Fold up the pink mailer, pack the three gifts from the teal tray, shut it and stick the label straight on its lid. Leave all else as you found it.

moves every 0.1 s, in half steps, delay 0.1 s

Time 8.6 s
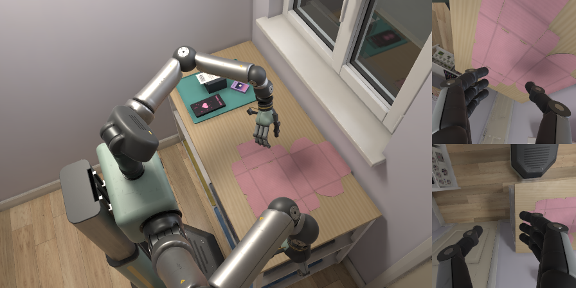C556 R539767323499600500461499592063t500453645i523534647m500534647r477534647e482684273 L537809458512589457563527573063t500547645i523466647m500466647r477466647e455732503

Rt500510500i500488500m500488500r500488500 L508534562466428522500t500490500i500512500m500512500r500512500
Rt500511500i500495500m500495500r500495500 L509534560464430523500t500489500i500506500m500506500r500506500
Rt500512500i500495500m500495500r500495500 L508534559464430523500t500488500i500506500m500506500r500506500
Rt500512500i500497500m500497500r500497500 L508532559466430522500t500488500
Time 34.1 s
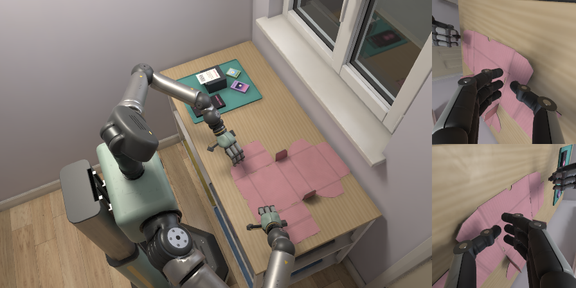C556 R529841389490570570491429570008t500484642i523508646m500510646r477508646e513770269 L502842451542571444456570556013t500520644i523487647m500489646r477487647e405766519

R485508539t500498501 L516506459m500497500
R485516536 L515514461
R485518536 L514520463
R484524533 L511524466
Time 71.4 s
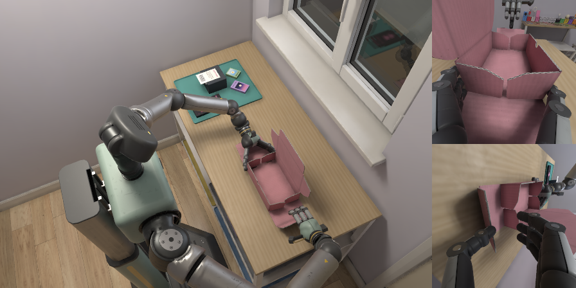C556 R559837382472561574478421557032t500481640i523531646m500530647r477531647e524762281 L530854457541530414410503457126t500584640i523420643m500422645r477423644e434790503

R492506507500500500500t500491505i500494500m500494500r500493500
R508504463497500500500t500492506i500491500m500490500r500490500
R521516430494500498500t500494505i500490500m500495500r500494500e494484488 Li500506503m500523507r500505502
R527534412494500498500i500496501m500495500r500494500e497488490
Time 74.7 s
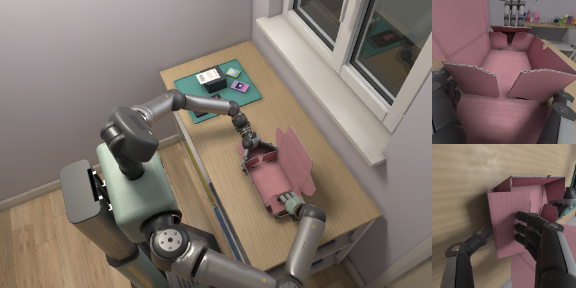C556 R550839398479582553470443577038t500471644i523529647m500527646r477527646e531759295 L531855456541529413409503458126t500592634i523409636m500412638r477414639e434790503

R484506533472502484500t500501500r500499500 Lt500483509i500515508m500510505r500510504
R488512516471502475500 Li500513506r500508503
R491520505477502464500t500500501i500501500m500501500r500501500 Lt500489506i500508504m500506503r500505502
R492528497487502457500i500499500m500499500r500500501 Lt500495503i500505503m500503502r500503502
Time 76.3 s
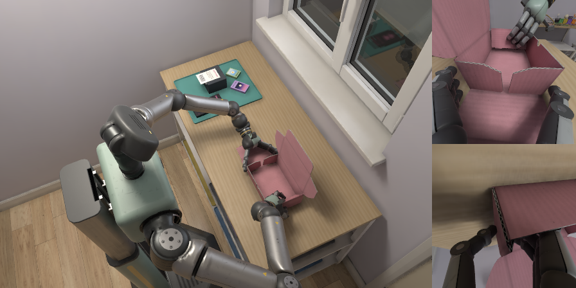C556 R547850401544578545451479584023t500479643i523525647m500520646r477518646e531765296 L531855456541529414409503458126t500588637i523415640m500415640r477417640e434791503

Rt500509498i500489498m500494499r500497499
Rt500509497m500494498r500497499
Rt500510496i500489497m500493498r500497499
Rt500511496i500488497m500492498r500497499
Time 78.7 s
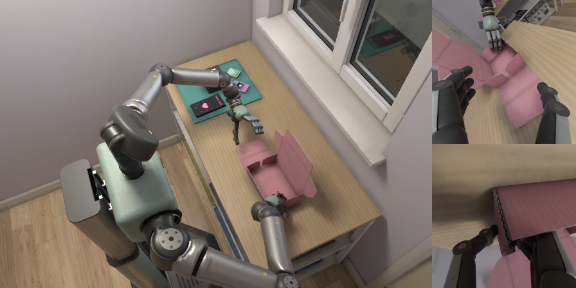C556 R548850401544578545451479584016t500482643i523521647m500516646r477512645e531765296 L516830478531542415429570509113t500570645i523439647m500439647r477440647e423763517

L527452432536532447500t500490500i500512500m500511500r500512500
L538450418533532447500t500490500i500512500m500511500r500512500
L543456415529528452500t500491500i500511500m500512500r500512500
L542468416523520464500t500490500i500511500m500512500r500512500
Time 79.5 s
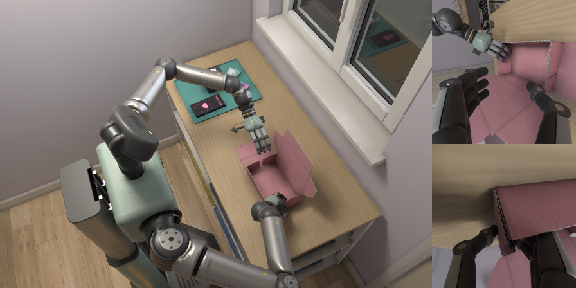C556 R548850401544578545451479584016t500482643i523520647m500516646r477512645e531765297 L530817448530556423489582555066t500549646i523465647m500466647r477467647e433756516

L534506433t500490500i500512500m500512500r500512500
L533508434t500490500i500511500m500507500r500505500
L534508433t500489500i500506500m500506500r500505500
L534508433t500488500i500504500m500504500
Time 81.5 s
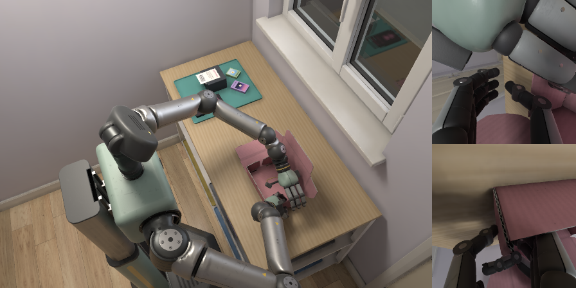C556 R548850400544578545451479584016t500482644i523519647m500516646r477512645e531765297 L561837394531556423489582556010t500511643i523483646m500483646r477483647e473772482

Rt500519492 Lt500514504
Rt500518492m500490496 Lt500516504
L496524502t500517504
L496530502t500518504
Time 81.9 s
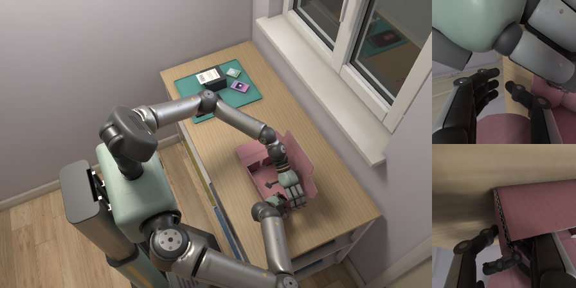C556 R548850400544578545451479584013t500483644i523518646m500514646r477511645e531765297 L561837394531557424489582557011t500512643i523483646m500483646r477483647e473771482

Lt500519504
Lt500520504
L496520502t500522504
L497510500t500523504
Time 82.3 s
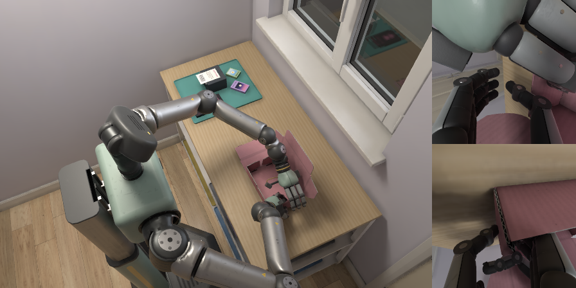C556 R548850400544578545451479585012t500484643i523516646m500513645r477511645e531765297 L561837394531557424489581557012t500513643i523483646m500483646r477483647e473771482

L497508500t500522504
Lt500519503
hold
Lt500513501
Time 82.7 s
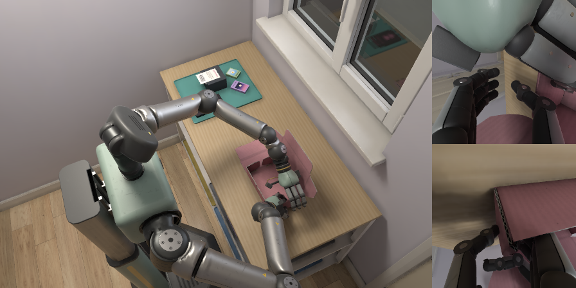C556 R548850400544578545451479584011t500484643i523515646m500513645r477511645e531765297 L561836393531557424489582557023t500523646i523483646m500483646r477483647e473771482

Ri500492496m500492497r500492496 Lt500511501
Rt500518493i500491497m500491497r500490496 L495518506497500500500t500510501
Lt500509501
Lt500508501
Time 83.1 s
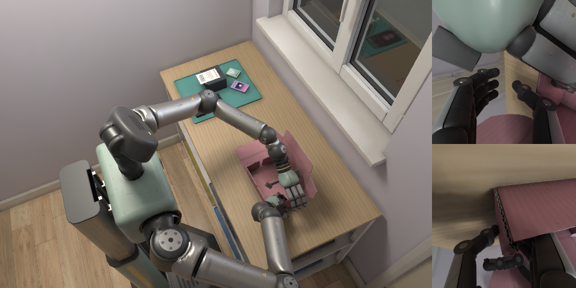C556 R548850400544578545451479584010t500485643i523515646m500513645r477511645e531765297 L561836393531557424489582557023t500524646i523483646m500483646r477483647e473771482

Lt500507501
L495528509t500506501
L494544511t500505501e498520493
L495550509e500520490
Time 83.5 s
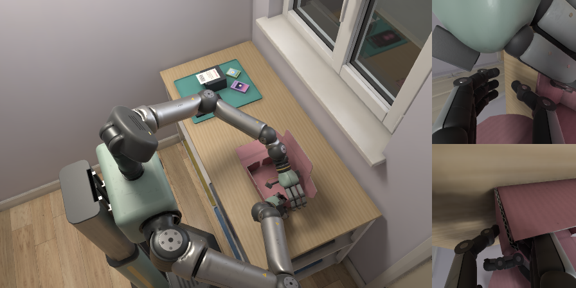C556 R548850400544578545451479585010t500485644i523514646m500512645r477510645e531765297 L561836394531557424489582557021t500521645i523483646m500483646r477483647e473771482

Ri500494497 L495546506
Rt500519492i500494498m500496499r500491496 L497530500
L498510496t500517504
L499502494t500519504
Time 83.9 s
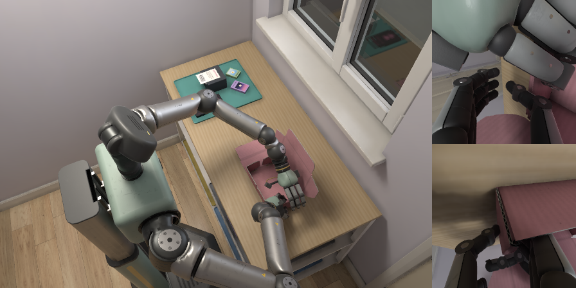C556 R548850400544578545451480585005t500486644i523509644m500509644r477508644e531765297 L560838395531559425488581558012t500512643i523483646m500483646r477483647e473770482

Rm500495498r500490496 L498504496t500517503
Rt500517492i500493497m500494498
hold
Lt500508502
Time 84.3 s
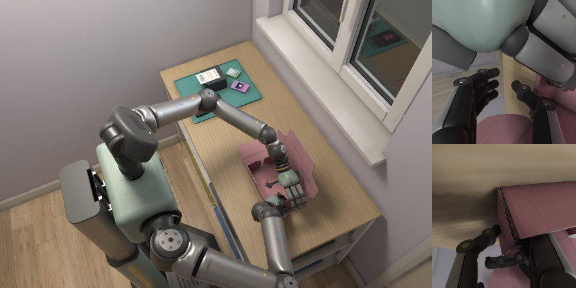C556 R548850400544578545451479584005t500487644i523510645m500509645r477509645e531765297 L561836394531558424488581557022t500523646i523483646m500483646r477483647e473770482

Lt500506501
Lt500505501
L496522502t500504501
L496536505t500503501
L495546506t500504501
L494548505t500506501
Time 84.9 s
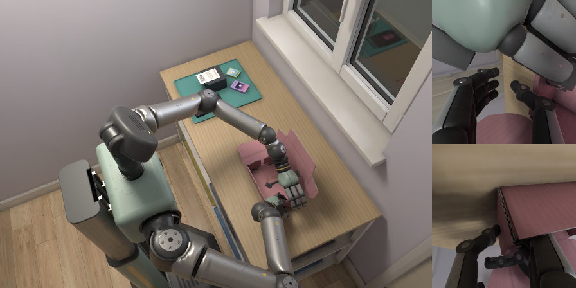C556 R548850400544578545451479585005t500487644i523510645m500509645r477508645e531765297 L561837394531557424488581557018t500519645i523483646m500483646r477483647e473771482

L495546504t500511503
Lt500515504
Lt500519505
L496540499t500523505
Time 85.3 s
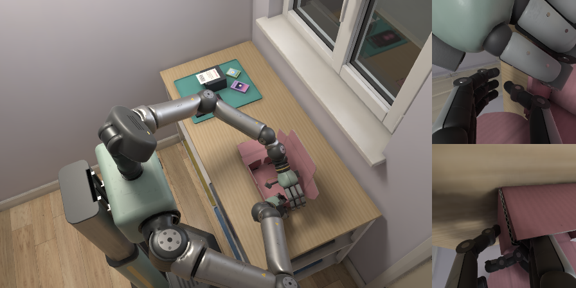C556 R548850400544578545451479585005t500487644i523510645m500509645r477508645e531765296 L561839395531558425489581558008t500508642i523483646m500483646r477483647e473771482

Rm500495498 Lt500525505
Rt500513494i500494497m500498499r500493496 L494544501t500527506
Rt500510496i500496498m500499500r500495497 L495550504t500529506
Rt500508497i500497499m500501501r500496498 L495558504t500531505
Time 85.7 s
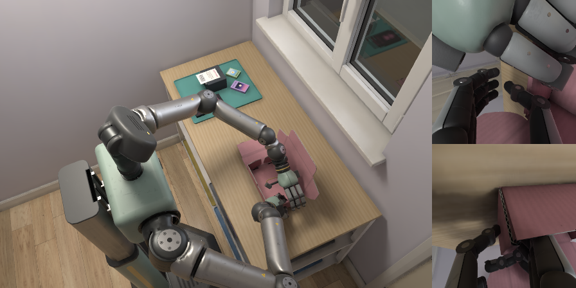C556 R548850400544578545451479585005t500486644i523510645m500509645r477508645e531765296 L561838395531558425489581558008t500509642i523483646m500483646r477483647e473771482

Rt500507497i500498499r500497498 L494566505t500533505
R503502500500500500500t500507497i500499499m500498499r500498499 L504502501500500500500t500533506i500501500m500502500r500501500
Lt500535506
Rt500508498i500497499m500496499r500494498 L504508495t500528503
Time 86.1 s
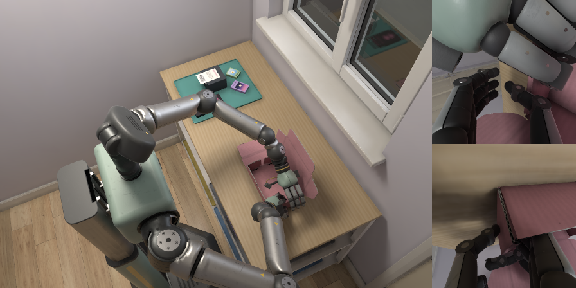C556 R548850400544578545451479584007t500486644i523510645m500510646r477510645e531765297 L560838396531561428488578561016t500517645i523483646m500483646r477483647e474769482

R500498500t500506499i500495499m500496499r500493498 Lt500519502i500501500r500501500
Lt500515501
Lt500511501
Rt500507497i500495498r500492497 L495526504t500506500i500499500m500499500r500499500
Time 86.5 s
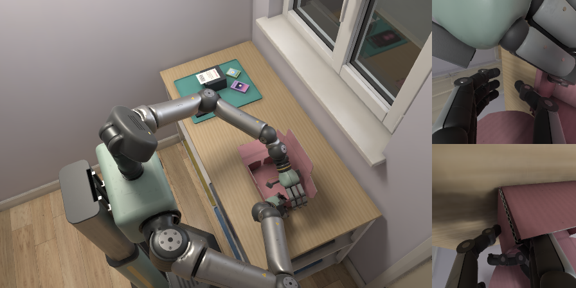C556 R548850400544578545451479585006t500487644i523511645m500511646r477510646e531765296 L562836395532560426489580560026t500529647i523484646m500485646r477484647e474770482

R501500498t500514494i500491496m500492496r500489495 L489552504490502503500t500493498i500501500m500500499r500501500
R502500497500498500500t500517491i500489495m500490495r500487494 L484580508485502503500t500489496i500502499m500502499r500502499
Rt500519491i500488495m500489496r500487494 L481574505t500498500i500499500m500498500r500499500
R500500500m500490496 L482550497t500513505m500498501
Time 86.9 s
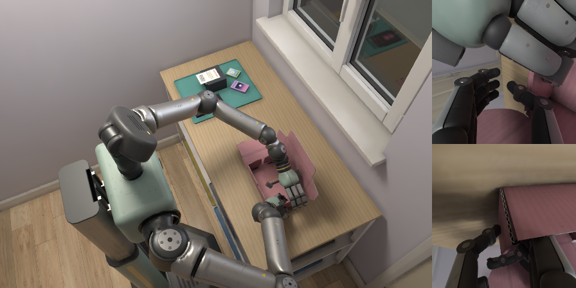C556 R548850399544578545451479584005t500487644i523511645m500510646r477508645e530764296 L562839396532556424490582557005t500507640i523485646m500485646r477485646e473772481

R501498498 L485532491t500523510
L484522488492502504500t500529511
L484512488t500533511
Ri500487494r500489495 L485500491t500534509
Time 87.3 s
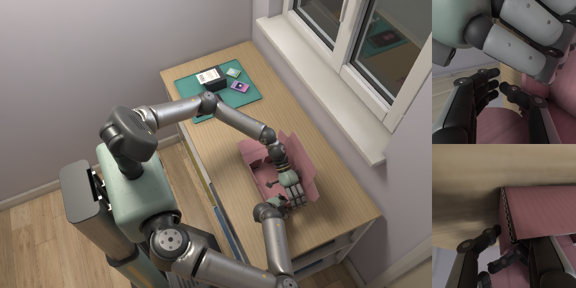C556 R549850399542579545450479584004t500488644i523511646m500509646r477508645e530764295 L562840396531556423490582556002t500503639i523484646m500483647r477484646e473773481

L485490493t500531506
L482478501t500526504e489492517
L459474539496498502500t500522501i500496500m500497500r500496500e466486550
Rt500517492r500486494 L436472580498496503500t500518499i500493500m500493500r500493500e440486578
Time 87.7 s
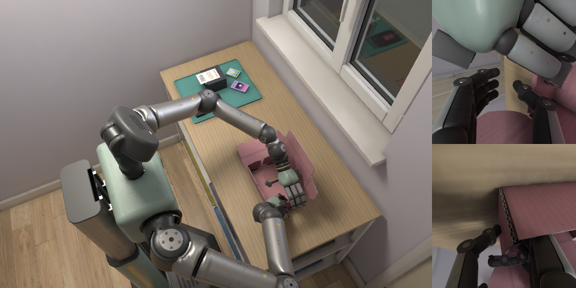C556 R549850399543578545450479584004t500488644i523510645m500510646r477510646e530764295 L560836395530556422489583555028t500529647i523484646m500483647r477484646e472771483

R496498502500500500500 L427480605t500514497i500490500m500490500r500490500e422484584
L429486612498498503500t500507497i500489500m500489500r500489500e421482576
L438492614t500493498
L446498615499500504500t500488499m500495500
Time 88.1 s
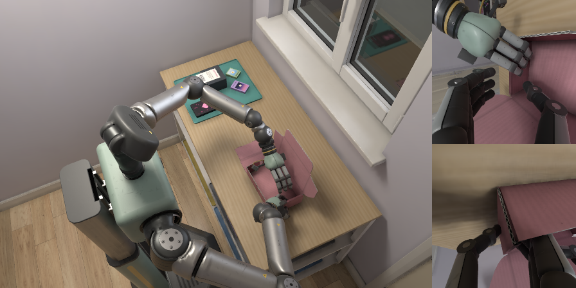C556 R549850399543578545450479584004t500488644i523510645m500510646r477510646e530764295 L545831418531556423486583554054t500545645i523473646m500473647r477473647e452766504

L449500615499498504500
Rr500485493 L449502615502498504500t500493500
L449502615502500504500t500496500
L451502616500500503500e450474525
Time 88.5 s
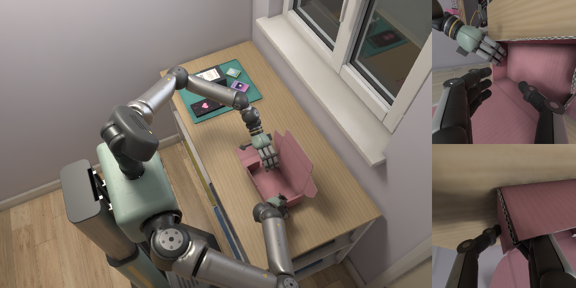C556 R549850399543578545450479584004t500488644i523510645m500510646r477510646e530764295 L534831444530557423483582554046t500534645i523470646m500470647r477470647e437762513

L452510612500498503500e458478521
L454520609500498503500e471486515
L456538605501498506500
L462552602
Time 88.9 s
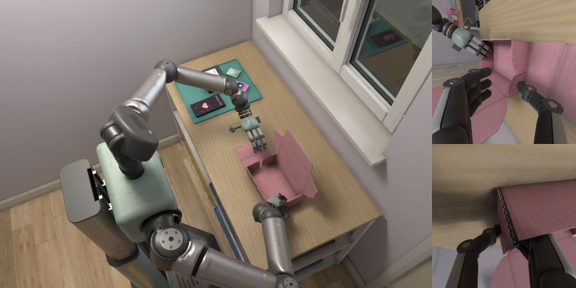C556 R549850399543578545450479584004t500488644i523510645m500510646r477510646e530764295 L524834466530557424481582554045t500533645i523470646m500470647r477470647e430759516

L464564599500498503500
L469566592500498503500
L479544557
L491516518502500501500
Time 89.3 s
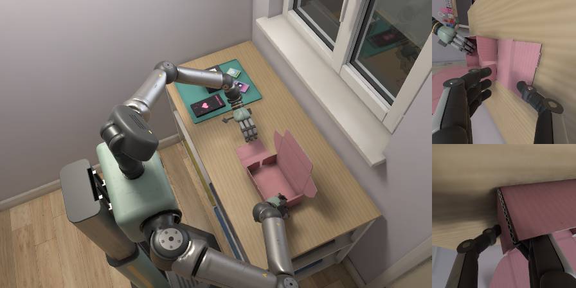C556 R549850400543578545450479584004t500488644i523510645m500510646r477510646e530764295 L516847488530558424478582553045t500532645i523470646m500470647r477470647e430761516

hold
Rm500491496r500484492
hold
hold
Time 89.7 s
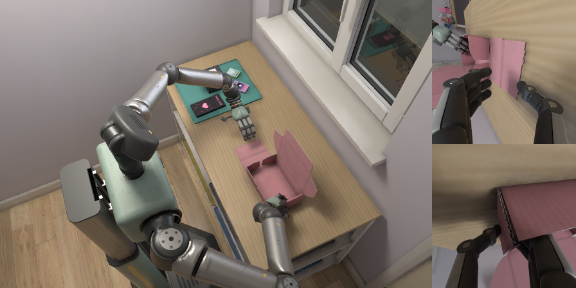C556 R549850400543578545450479584004t500488644i523510645m500510646r477510646e530764295 L515849490529558424477581554045t500532645i523470646m500470647r477470647e431762515

hold
R500498497
hold
hold
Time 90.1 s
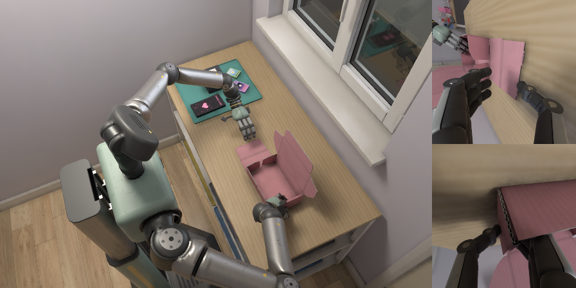C556 R549850399543578545450479584004t500488644i523510645m500510646r477510646e530764295 L515849490529558424477581554045t500532645i523470646m500470647r477470647e431762515

hold
L496504492503498500500
L495510484506496499500
L498516483504496501500
L501518486
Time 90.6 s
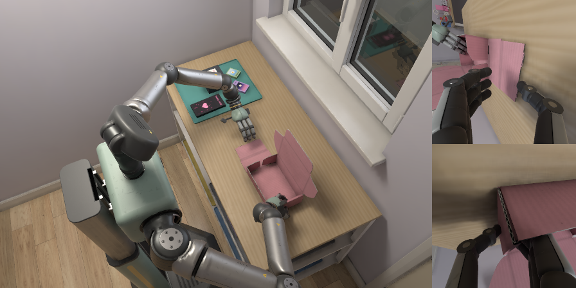C556 R549850399543578545450479584004t500488644i523510645m500510646r477510646e530764295 L515850489530560426477580555045t500532645i523470646m500470647r477470647e429762516

L504512485
L505506484
L505504484
L504500485
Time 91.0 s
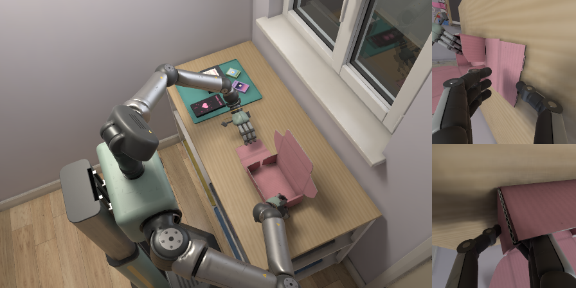C556 R549850399543578545450479584004t500488644i523510645m500510646r477510646e530764295 L516853486531561427476580555043t500531645i523470646m500470647r477470647e430764515

R498500499 L501488488t500503501
L501478488
L500470490
L501466488
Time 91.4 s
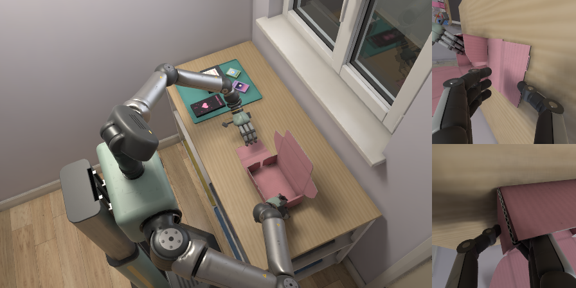C556 R549850399543578545450480584004t500488644i523509645m500510646r477509646e530764295 L517851484531561427475579556047t500534645i523470646m500470647r477470647e429763516

L506460482t500497500
L508458476t500496499
Rm500492498r500484492 L511460466t500494499
L515466458t500493499
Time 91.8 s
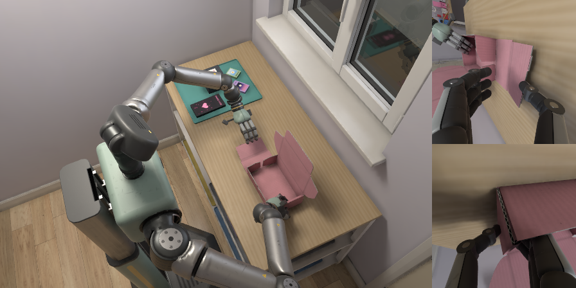C556 R549850399543578544450480584004t500487644i523509645m500509646r477509645e530764295 L518843482531562427475579556049t500537645i523470646m500470647r477470647e427760517

L517486452t500493499
L519506446t500494500e519510492
L520516442e525514491
L517516445t500504503i500501500m500502500r500502500
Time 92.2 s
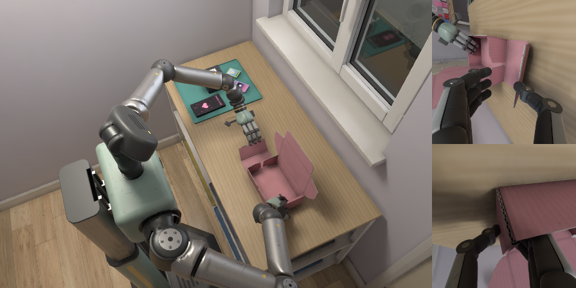C556 R549850398544578544450480584004t500487644i523508645m500508646r477509645e530764295 L521839475531562428476579556035t500523642i523470646m500470647r477470647e428759517

L503508480500500500500t500507505i500505500m500506500r500505500
L487500520502500501500t500505505i500508500m500509500r500508500
L470510558505500504500i500510500m500505500
L462528579508500503500i500505500m500505500r500505500
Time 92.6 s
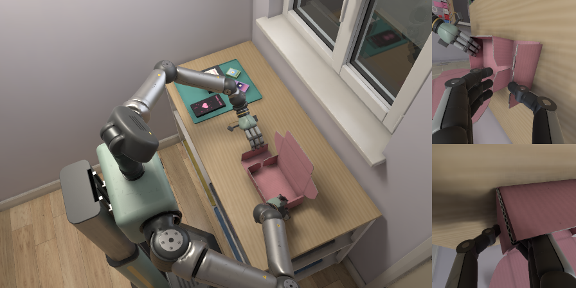C556 R549850398543578544450480584004t500487644i523508645m500509646r477509645e530764295 L523839471531562428476579557024t500516642i523473646m500474647r477474647e429760516

L460546585i500505500m500505500r500505500
L466554577t500501501i500500499m500502500r500501500
L477552553t500496499i500502499m500503499r500502499
L487544523t500501500i500501500m500501500r500502500
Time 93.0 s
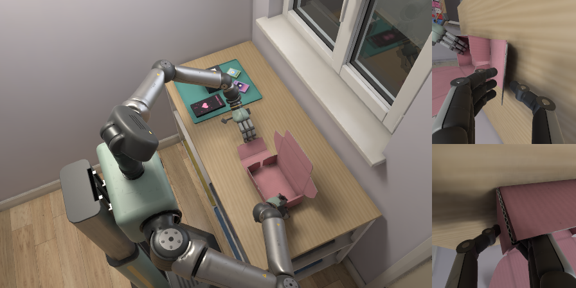C556 R549850399543578545450480584004t500487644i523508645m500509646r477509645e530764295 L515848488530564429475577559022t500519645i523480646m500480647r477479647e428760517

L494526505m500501500
hold
hold
hold
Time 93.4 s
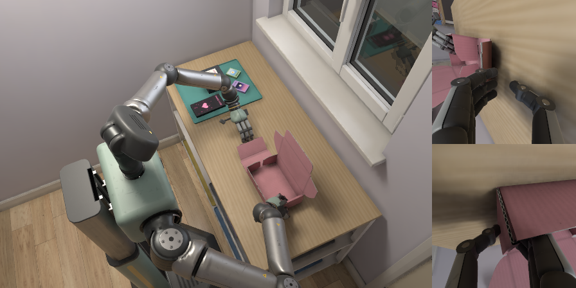C556 R549850399543578545450479584004t500487644i523509645m500509646r477509645e530764295 L513854492530564429475576559021t500520644i523481646m500481647r477481646e429763516

hold
hold
L500496497
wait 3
L509496472498500499500t500505500i500496500m500496500r500496500
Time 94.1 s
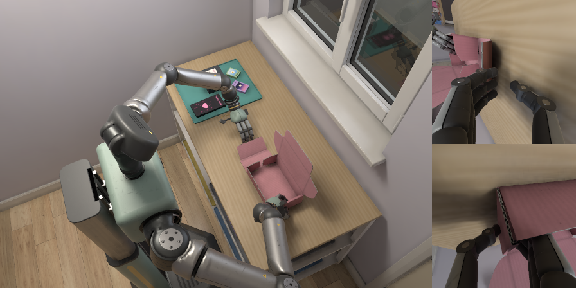C556 R549850399543578545450479584004t500487644i523509645m500509646r477509645e530764295 L513854492530565430475576559022t500520644i523481646m500481647r477481646e429763516

L517494445496500499500t500508500i500493500m500493500r500492500
L519494433494500498500t500511500i500490500m500490500r500489500
L518496431492500497500i500489500m500492500r500489500e505512494
L517498435492500497500t500506500i500491500m500494500
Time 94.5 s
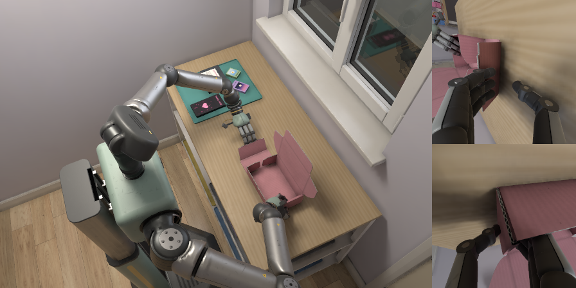C556 R549850399543578545450480584004t500487644i523509645m500509646r477509645e530764295 L517853482530562428475578557033t500526645i523475646m500475647r477475646e429765515

L516498439492500497500i500496500
L512498449492500497500t500503500i500499500
L509494459i500501500
L505488474t500503501
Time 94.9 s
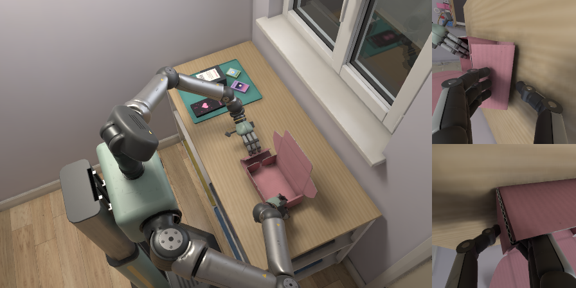C556 R549850399543578545450480584004t500487644i523508645m500509646r477509645e530764295 L520853470532557424477582552042t500531644i523468646m500471646r477470646e430768514

L504480485503500500500
L503476490508500503500
L504474488512500504500t500495499i500502500m500502500r500502500
L505470481519500507500t500491499i500503500m500503500r500504500
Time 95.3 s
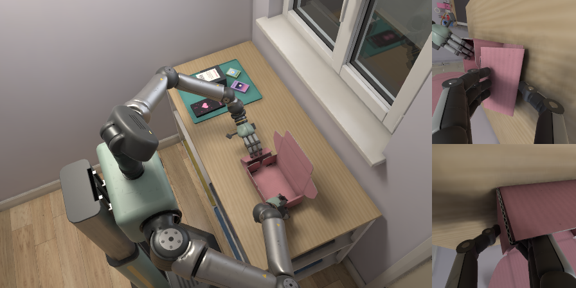C556 R549850399543578545450480584004t500487644i523509645m500509646r477508645e530764295 L521850466531559426476581554047t500535645i523469646m500470646r477468646e430766515

L510468475523500510500t500491498
L512470469524500511500m500504500
L513472464527500511500t500495499i500502500r500502500
L515474458527500511500t500497500i500501500r500501500
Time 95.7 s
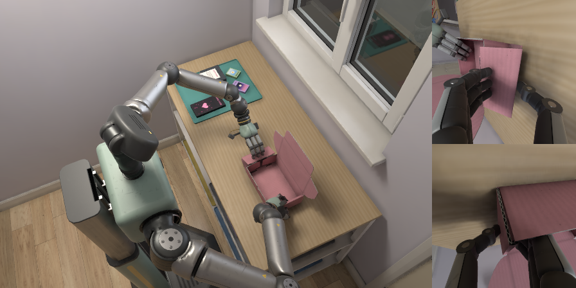C556 R549850399543578545450479584004t500487644i523509645m500509646r477508645e530764295 L523844462527572436471570566040t500530644i523471646m500472646r477471646e433760515

L517480455526500512500t500499500m500501500e560472478
L521490450523500510500i500499500r500499500e562474472
L520498447521500509500t500501500
Rt500517493m500493497r500484492 L515506458528500509500
